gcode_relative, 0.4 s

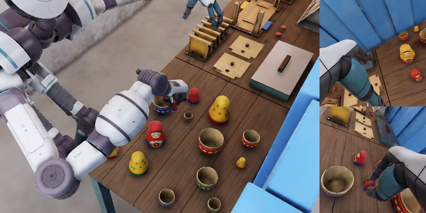R 655 123 129, 0 3 -100, 49 87 2, 4, tips 22 41 154, 24 76 155, 9 55 81. L 614 426 341, 0 0 -100, -100 0 0, 119, tips 21 13 152, 30 -130 154, 6 -130 154. Camera 1009 -664 1135, -31 57 -77, 88 48 0

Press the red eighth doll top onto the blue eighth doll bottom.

T1 G91 G1 X38.2 Y36.4 Z-20.5 A-0.2 B0.2 C-7.0 S0.0
